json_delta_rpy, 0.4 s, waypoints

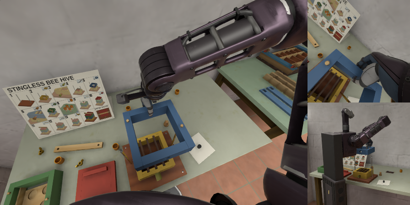R 340 40 313, -24 -11 -97, 89 37 -26, 16, tips 12 25 104, 20 54 105, 5 54 104, -9 36 47, -18 35 43. Base. Camera 126 5 643, 60 5 -80, 8 -100 0

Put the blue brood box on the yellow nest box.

{"arm": {"position": {"x": -9.5, "y": 18.1, "z": 1.1}, "rotation": {"roll": 0.1, "pitch": 0.5, "yaw": 1.6}, "grip": 0.02, "thumb": {"thumb_x": 2.5, "thumb_y": 23.0, "thumb_z": -9.0}, "index": {"index_x": -2.0, "index_y": -11.8, "index_z": -3.6}, "middle": {"middle_x": -0.9, "middle_y": -10.1, "middle_z": -4.2}, "ring": {"ring_x": -0.1, "ring_y": -0.2, "ring_z": -0.3}, "little": {"little_x": 0.5, "little_y": -0.5, "little_z": 0.0}}, "base": {"forward": -0.1, "left": 0.1, "turn_left": 0.0}}
